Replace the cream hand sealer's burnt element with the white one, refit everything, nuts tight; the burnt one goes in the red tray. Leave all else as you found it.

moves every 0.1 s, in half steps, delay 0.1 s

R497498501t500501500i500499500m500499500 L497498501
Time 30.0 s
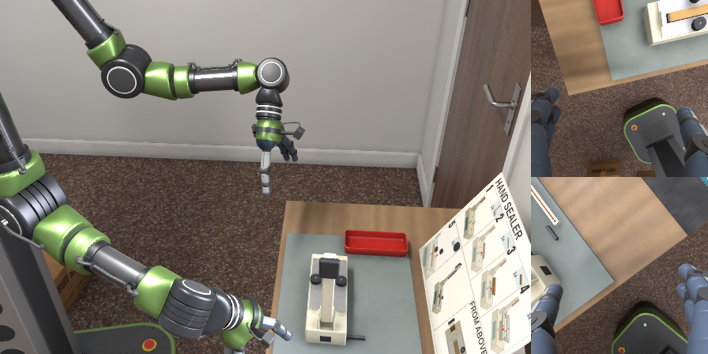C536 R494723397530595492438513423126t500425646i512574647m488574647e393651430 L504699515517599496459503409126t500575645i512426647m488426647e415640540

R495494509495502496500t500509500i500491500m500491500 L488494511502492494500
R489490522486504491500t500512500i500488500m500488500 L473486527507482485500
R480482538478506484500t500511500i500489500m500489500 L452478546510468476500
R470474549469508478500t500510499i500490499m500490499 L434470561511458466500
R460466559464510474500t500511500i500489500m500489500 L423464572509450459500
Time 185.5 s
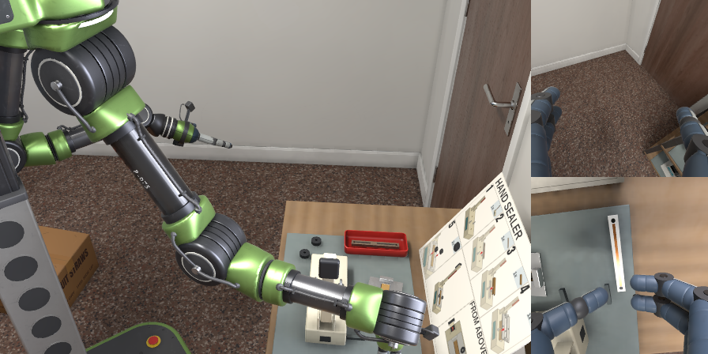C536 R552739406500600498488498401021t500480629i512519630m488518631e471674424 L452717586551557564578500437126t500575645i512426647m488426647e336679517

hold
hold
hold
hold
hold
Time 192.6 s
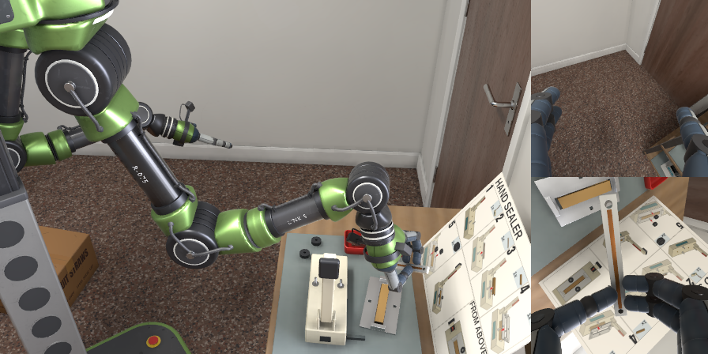C536 R567703440552580530526452584005t500489629i512511631m488511630e462681443 L452717586551557564578500437126t500575645i512426647m488426647e336679517

R458552585457416509500
R454552580460416508500
R449552574460414506500
R445546567463414505500
R441544561465412506500
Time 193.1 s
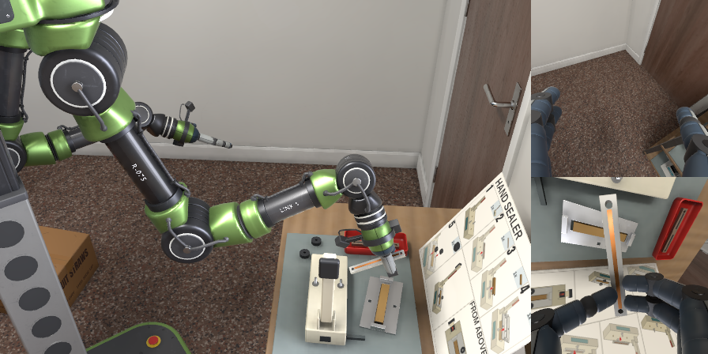C536 R559714457529591529475478594005t500489629i512511631m488511630e455683447 L452717586551557564578500437126t500575645i512426647m488426647e336679517

R437538553465412504500i500493495
R433536546465412504500
R429532538467412506500
R427528531468412507500
R426528523468412509500
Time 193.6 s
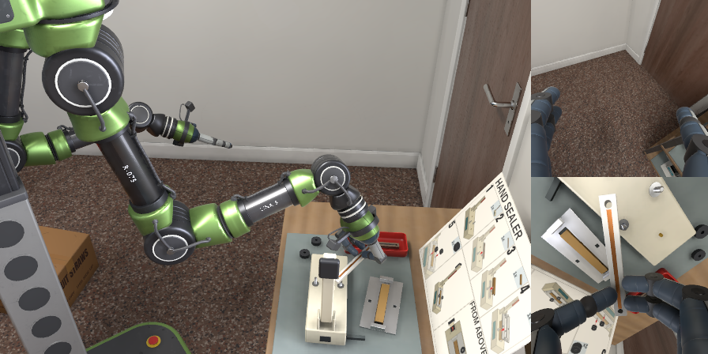C536 R546722466511598518425496567005t500489629i512511630m488511630e444686448 L452717586551557564578500437126t500575645i512426647m488426647e336679517

R426532516470414509500
R431544507474424509500
R441552502479436508500
R458556499486456506500
R473550498492474504500
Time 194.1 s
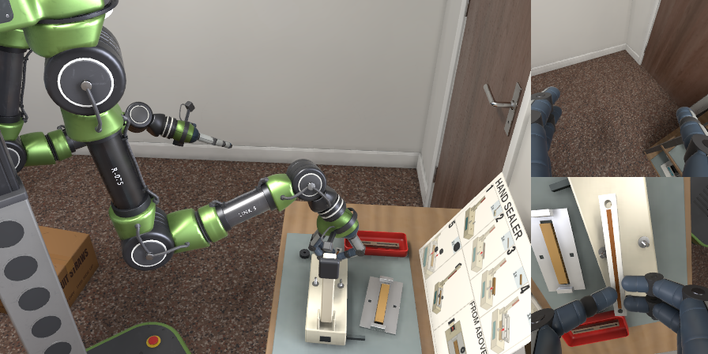C536 R533730469500600502402499520005t500489629i512511630m488511630e434687445 L452717586551557564578500437126t500575645i512426647m488426647e336679517

R486534498
R494518498
hold
R498500499500500500500
hold
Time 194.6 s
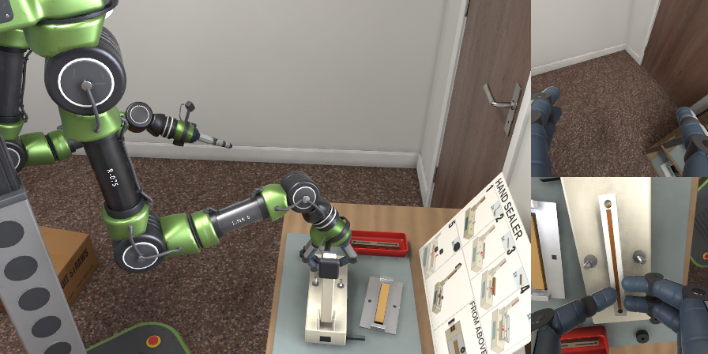C536 R531735468498600500401498513005t500489629i512511630m488511630e432687445 L452717586551557564578500437126t500575645i512426647m488426647e336679517

R498498499
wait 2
R498502499498500499500
R500506500
R500510500
R501512498498500499500
R498514499t500508494i500494497m500495498
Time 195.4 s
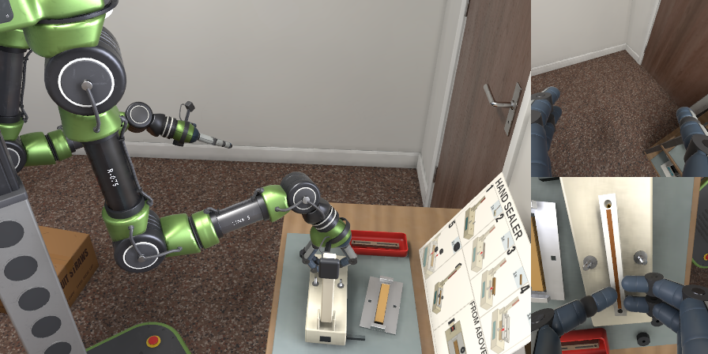C536 R531737468498600499401498513005t500489629i512511630m488511630e432687445 L452717586551557564578500437126t500575645i512426647m488426647e336679517

R498514499
R498514499
hold
hold
hold
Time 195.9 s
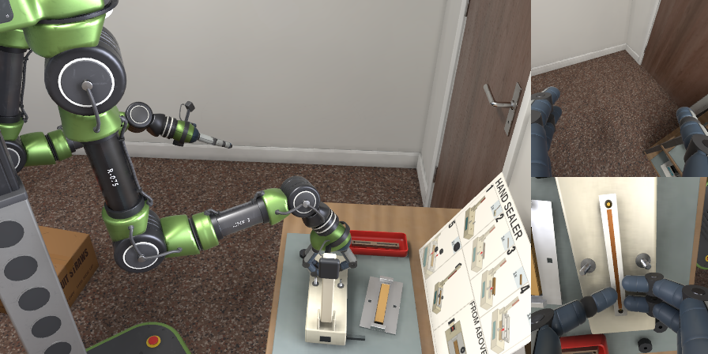C536 R531739468498600498401499513005t500489629i512511631m488511631e432687445 L452717586551557564578500437126t500575645i512426647m488426647e336679517

R498500499
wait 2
Rt500504498i500496498m500497499
R498498499t500501500i500499500m500499500
Rt500499500i500501500m500501500
Rt500497500i500503500m500503500
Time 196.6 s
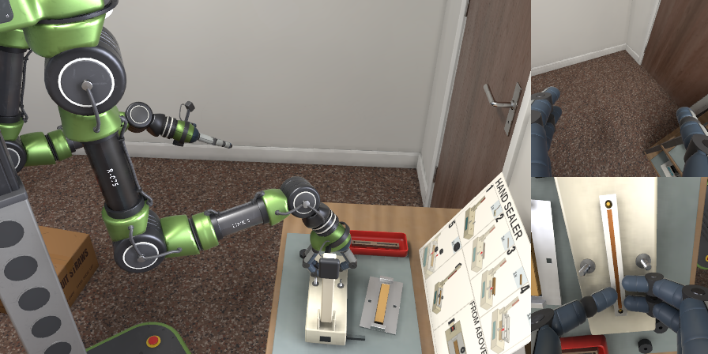C536 R531739468498600498401499513005t500489629i512511631m488511631e432687445 L452717586551557564578500437126t500575645i512426647m488426647e336679517

Rt500495500i500505500m500505500
Rt500493500i500506500m500506500
hold
hold
Rt500498501
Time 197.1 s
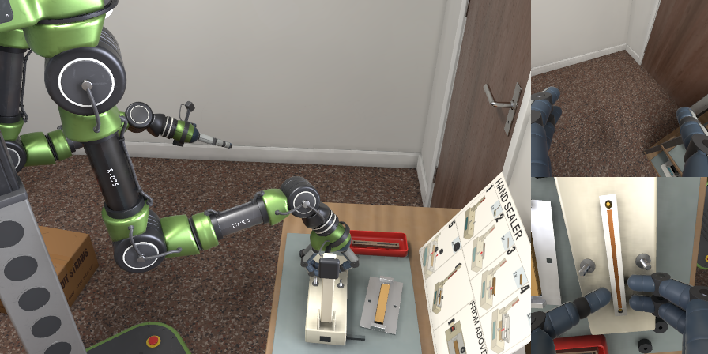C536 R531739468498600498401499513020t500481629i512518631m488518631e432687445 L452717586551557564578500437126t500575645i512426647m488426647e336679517

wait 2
R498498499
R498490499
R498474499501500498500
R498460499
R498452499503500497500
R498458499
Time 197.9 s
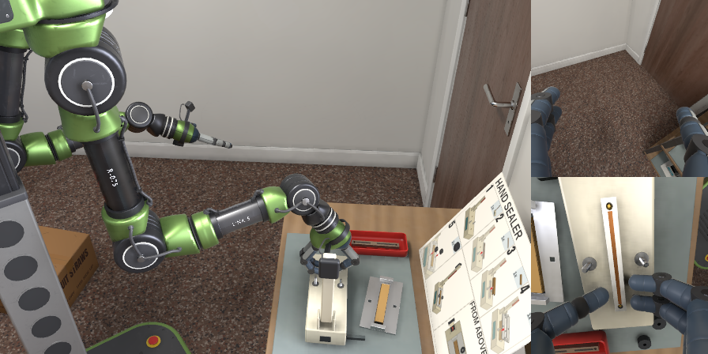C536 R531736468499600498401499513020t500481630i512518631m488518631e432687445 L452717586551557564578500437126t500575645i512426647m488426647e336679517

R498472499
hold
R498494499
hold
hold
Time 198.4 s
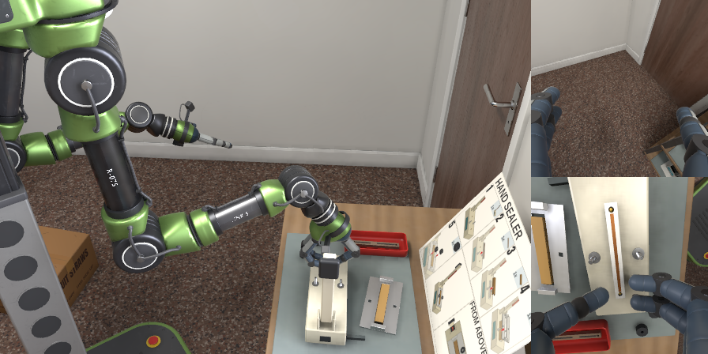C536 R531731468500600500401500513020t500481630i512518631m488518631e432687445 L452717586551557564578500437126t500575645i512426647m488426647e336679517

R525498493501504498500t500496500i500504500m500504500
R554496488499508497500
R592496481499514497500
R616496478499518497500
R632496475499520496500
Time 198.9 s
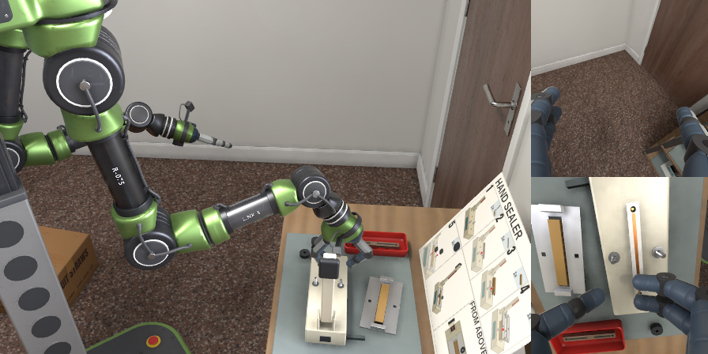C536 R542731466501600499402501519027t500477630i512521631m488522631e442686447 L452717586551557564578500437126t500575645i512426647m488426647e336679517

R634500474499520496500
R610526476499518496500
R579554483
R543570491501508496500
R518566495
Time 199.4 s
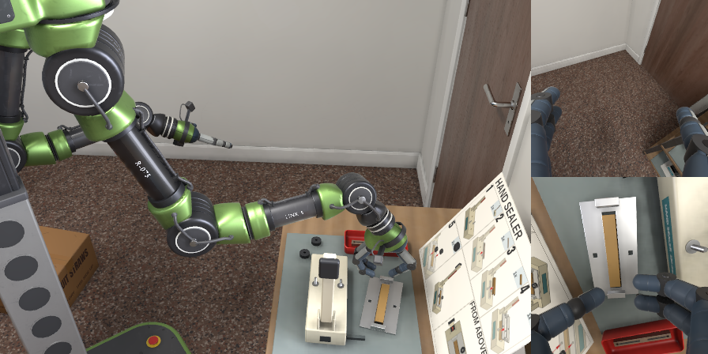C536 R563737462502600499404502529028t500477630i512522631m488522631e460681450 L452717586551557564578500437126t500575645i512426647m488426647e336679517

R505546497
hold
hold
hold
hold
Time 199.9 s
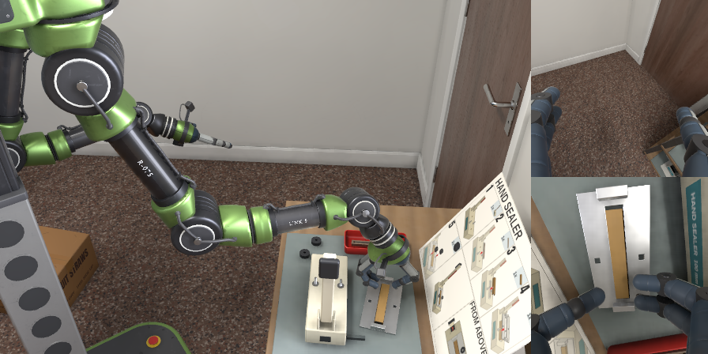C536 R564743462503600499405503530028t500477630i512522631m488522631e461681450 L452717586551557564578500437126t500575645i512426647m488426647e336679517

R497522503
R498544506499500502500
R498552506
R499546504
R497530501
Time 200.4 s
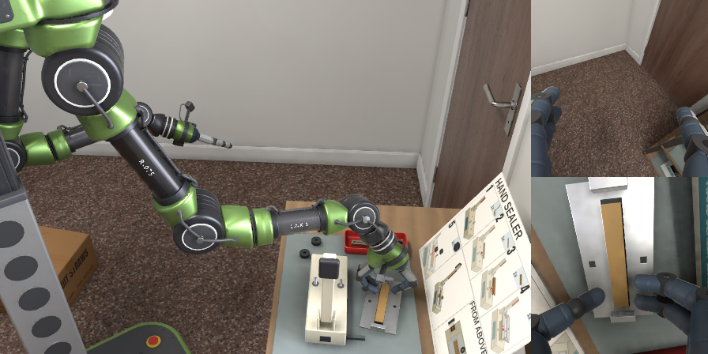C536 R564750463502600499405502530028t500477630i512522631m488522631e462680451 L452717586551557564578500437126t500575645i512426647m488426647e336679517

hold
hold
hold
hold
Rt500505500i500494500m500495500
hold
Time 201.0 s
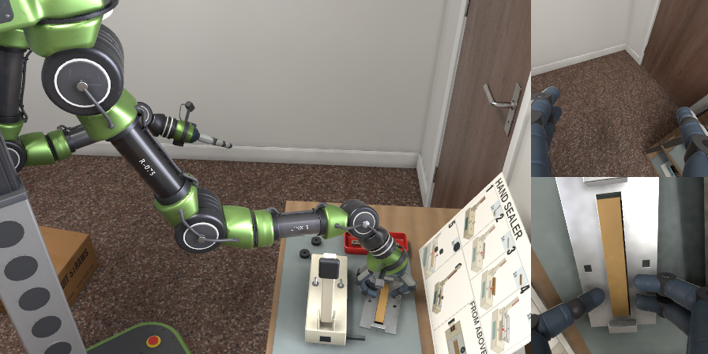C536 R564752463502600499405503530026t500478630i512521631m488521631e463680451 L452717586551557564578500437126t500575645i512426647m488426647e336679517

Rt500505500m500495500
Rt500505500i500494500m500495500
Rt500505500i500494500m500495500
Rt500505500i500494500m500495500
Rt500499500i500500499m500495500
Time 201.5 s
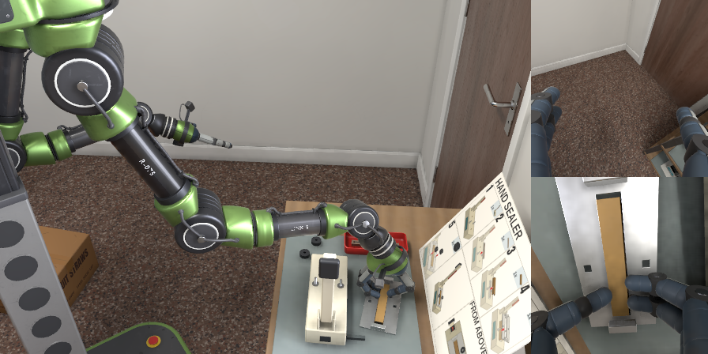C536 R563752463502600499405503530012t500484630i512513632m488514631e463680451 L452717586551557564578500437126t500575645i512426647m488426647e336679517

Rt500503498i500497498m500498499
Rt500504497m500498498
R500500500i500496498
hold
hold
Rt500502500m500498499
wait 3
R500500500
Rt500503499i500495498m500497499
R500498500
Rt500504498m500496498
hold
Rt500505497i500494497m500495498
R500496500
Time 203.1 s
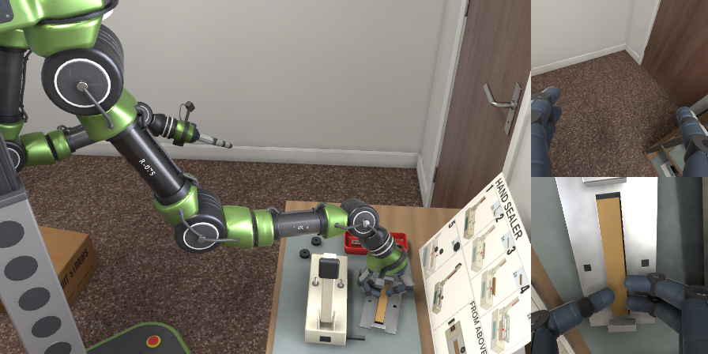C536 R564752463502600499405502530009t500486628i512513631m488513630e463680451 L452717586551557564578500437126t500575645i512426647m488426647e336679517

Rt500507496i500493496m500494497
R498494499
R498494499
R498492499
R498492499
R498488499
R498486499
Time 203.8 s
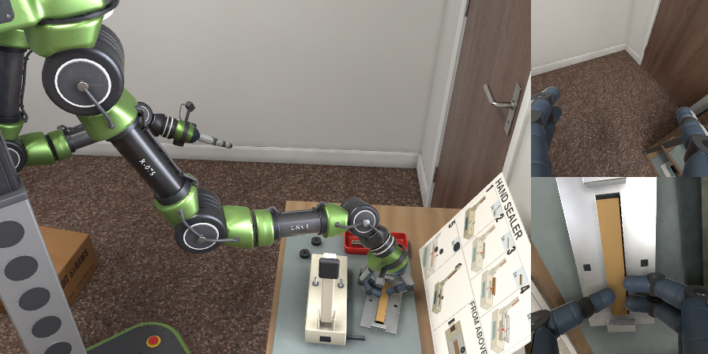C536 R564751463502600499405502530008t500487628i512512630m488512630e462680451 L452717586551557564578500437126t500575645i512426647m488426647e336679517

R498486499
R498488499
hold
R498494499
hold
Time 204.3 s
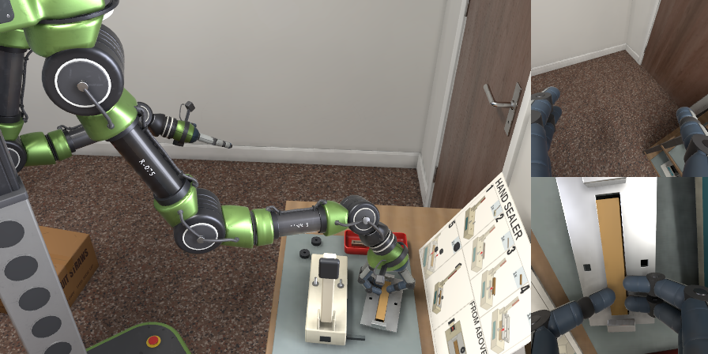C536 R564749463502600499405502530008t500487628i512512630m488512630e462680451 L452717586551557564578500437126t500575645i512426647m488426647e336679517

hold
hold
R498478499
R498458499
R498440499
R496432501
